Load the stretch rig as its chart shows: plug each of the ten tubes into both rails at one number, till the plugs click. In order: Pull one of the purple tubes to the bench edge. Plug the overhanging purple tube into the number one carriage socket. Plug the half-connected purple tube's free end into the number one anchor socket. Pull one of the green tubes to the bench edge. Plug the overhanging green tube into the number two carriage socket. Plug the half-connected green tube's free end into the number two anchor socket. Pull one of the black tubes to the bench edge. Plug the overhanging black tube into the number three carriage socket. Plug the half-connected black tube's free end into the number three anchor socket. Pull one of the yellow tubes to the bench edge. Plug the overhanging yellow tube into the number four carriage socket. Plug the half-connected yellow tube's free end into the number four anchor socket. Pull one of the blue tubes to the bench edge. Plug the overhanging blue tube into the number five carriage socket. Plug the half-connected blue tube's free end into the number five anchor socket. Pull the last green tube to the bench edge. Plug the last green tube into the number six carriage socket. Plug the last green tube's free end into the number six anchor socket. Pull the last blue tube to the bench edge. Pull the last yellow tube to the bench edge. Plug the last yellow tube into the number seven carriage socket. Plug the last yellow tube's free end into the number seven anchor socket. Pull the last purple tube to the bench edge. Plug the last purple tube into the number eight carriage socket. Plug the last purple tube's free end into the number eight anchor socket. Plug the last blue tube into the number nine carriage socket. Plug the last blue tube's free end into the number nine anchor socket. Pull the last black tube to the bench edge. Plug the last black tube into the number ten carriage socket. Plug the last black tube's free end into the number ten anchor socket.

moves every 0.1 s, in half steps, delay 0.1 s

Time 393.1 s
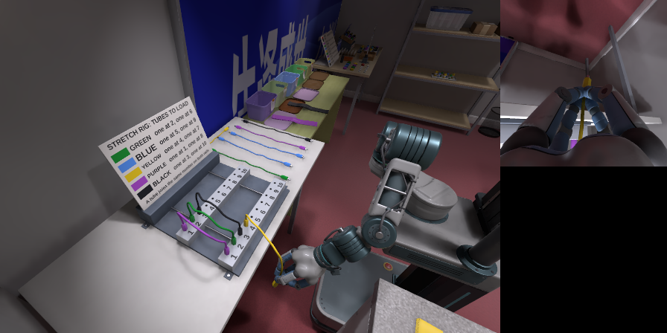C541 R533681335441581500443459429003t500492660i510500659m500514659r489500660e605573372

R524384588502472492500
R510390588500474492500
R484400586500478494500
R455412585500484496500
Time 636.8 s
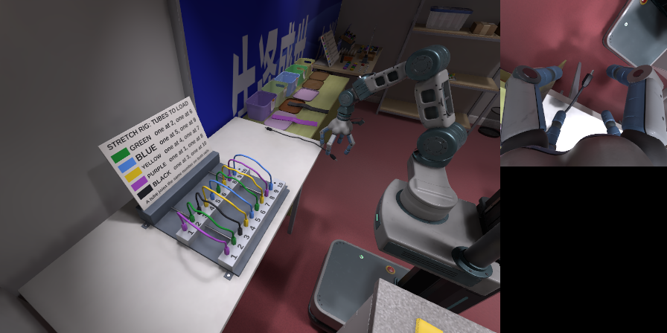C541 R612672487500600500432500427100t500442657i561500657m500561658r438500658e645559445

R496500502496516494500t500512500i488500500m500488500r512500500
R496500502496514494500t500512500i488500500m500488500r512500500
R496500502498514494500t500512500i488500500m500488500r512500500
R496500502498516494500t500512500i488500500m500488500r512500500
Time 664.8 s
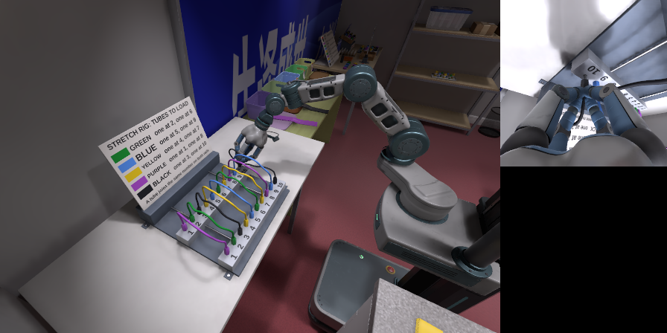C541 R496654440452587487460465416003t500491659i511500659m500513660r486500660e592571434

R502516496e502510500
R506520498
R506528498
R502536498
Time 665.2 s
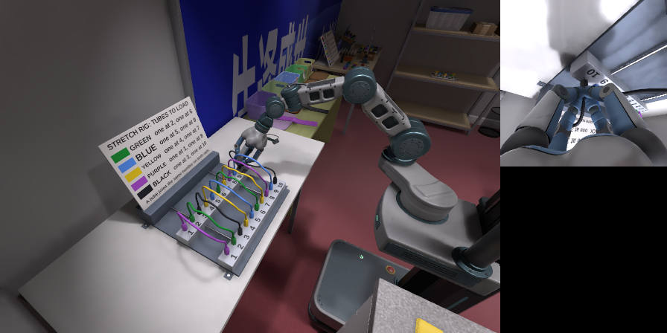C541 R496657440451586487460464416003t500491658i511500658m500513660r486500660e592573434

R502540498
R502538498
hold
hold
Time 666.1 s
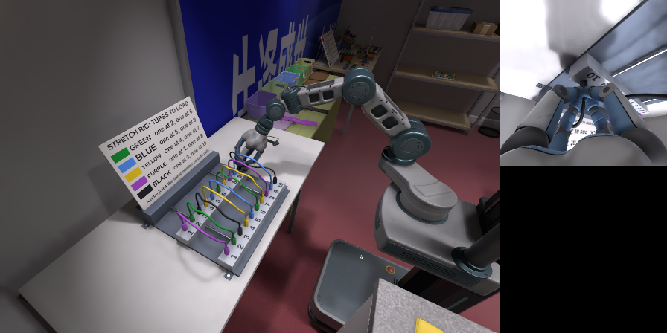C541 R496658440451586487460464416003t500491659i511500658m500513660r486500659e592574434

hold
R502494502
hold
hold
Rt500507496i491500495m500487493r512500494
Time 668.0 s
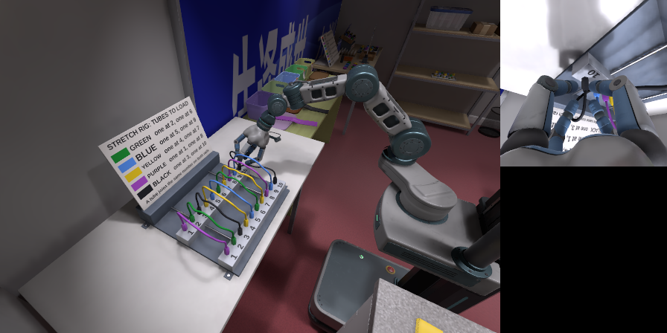C541 R499654442452587487460465416034t500474658i526500657m500527657r474500657e595571435

R560450517498496504500
R580438515496494506500
R596430512496494508500
R604428508496492508500
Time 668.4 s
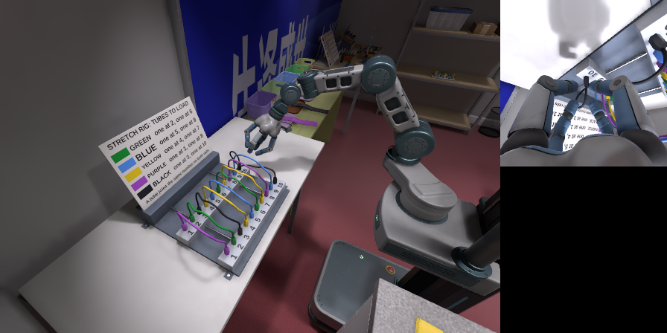C541 R511643445449585485462463415034t500474658i526500657m500527657r474500657e608564436

R604428506496490508500
R594436506496492508500
R568454503496494506500
R542472501
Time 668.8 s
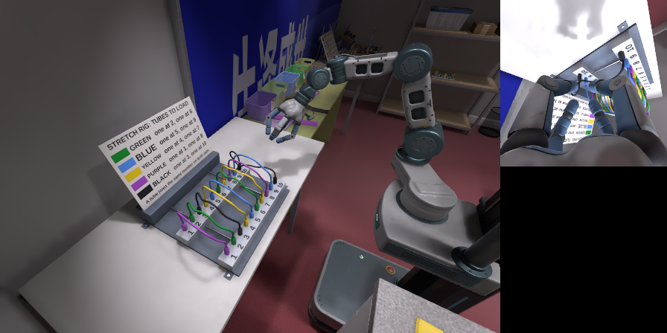C541 R532628447444581481470459414034t500474658i526500657m500527657r474500657e630555435

R516490502498498500500
R504498502
hold
hold
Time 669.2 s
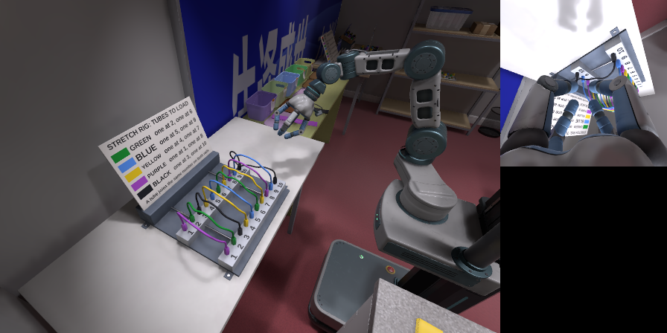C541 R537625447443580479471458414034t500474658i526500657m500527657r474500657e635553434

R510498502500502498500t500492500i509500500m500508500r492500500
R522496504500504494500t500480500i521500500m500520500r480500500
R542492507502508488500t500470500i531500500m500530500r469500500
R556492511504512484500t500465500i536500500m500536500r463500500
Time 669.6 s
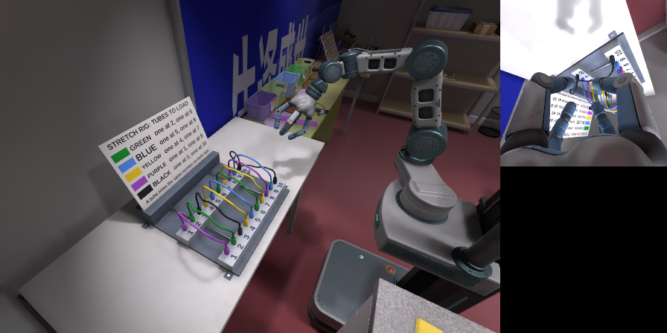C541 R541624448445581480468458415060t500460658i539500658m500539658r462500658e636553433

R566490513504514484500t500464500i538500500m500539500r461500500
R568490513504514482500t500464499i534500500m500534500r466500500
R568490513504514482500i522500500m500522500r478500500
R568490511504516482500i516500499m500515499r485500499
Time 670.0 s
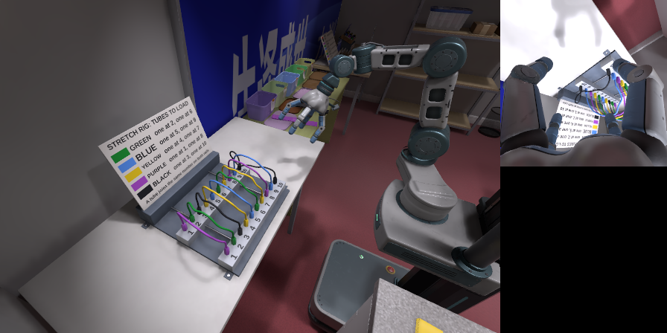C541 R555623451454588488455465418150t500413658i582500659m500582659r417500659e645550429

R568490511504516482500m500508499r492500499
R562490511506514482500t500499500
R546494509504510486500
R530496505502508492500
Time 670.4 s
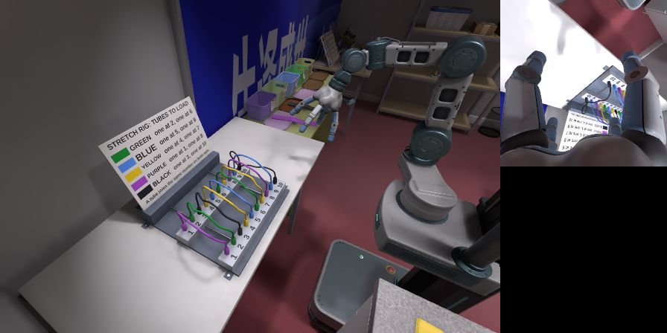C541 R568621453464593495443474422160t500407657i594500658m500593658r407500658e653548424

R516498502
hold
hold
hold
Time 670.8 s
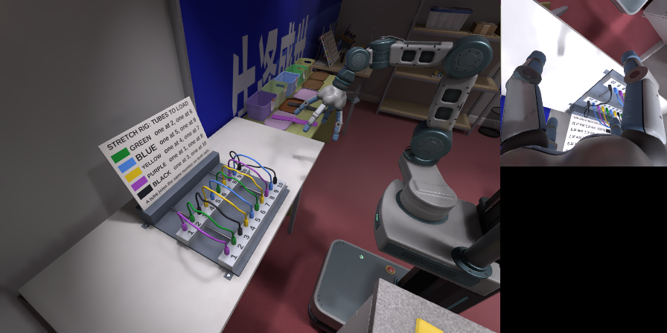C541 R571620454465594496440475424160t500406657i594500658m500593658r406500657e655548422

hold
hold
hold
hold
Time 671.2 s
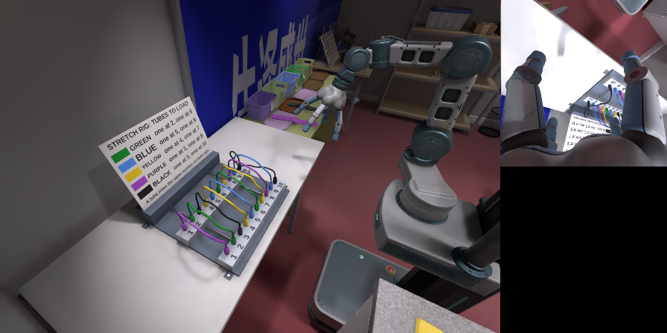C541 R571620454466594496441475424160t500406657i594500658m500593658r406500657e655548423

hold
hold
hold
hold
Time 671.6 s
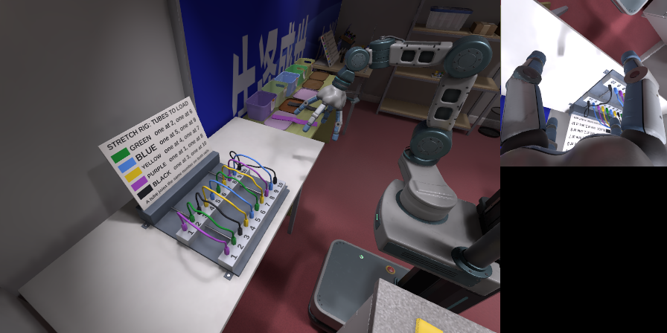C541 R571620454466594496441475424160t500406657i594500658m500593658r406500657e655548423

done
